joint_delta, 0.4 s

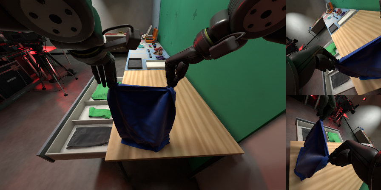R joints 146 54 -105 123 117 -66 28, 381 -109 517, -1 0 -100, 74 68 0, 0, tips 13 39 104, 19 44 106, 3 41 107, -10 38 102, -23 40 92. L joints 163 31 -116 121 113 -74 84, 380 73 525, 0 0 -100, -100 -9 0, 0, tips 14 -45 102, 19 -50 107, 4 -31 99, -11 -38 103, -23 -40 92. Torso joints 634. Base. Head -3 40. Camera 138 -5 683, 76 -4 -65, -5 -100 0

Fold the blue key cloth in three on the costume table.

R443490459489429557489501t506535475i496475486m502486491l500500500 L438482458498420553525500t504470478i495532484m499501500 B500500500
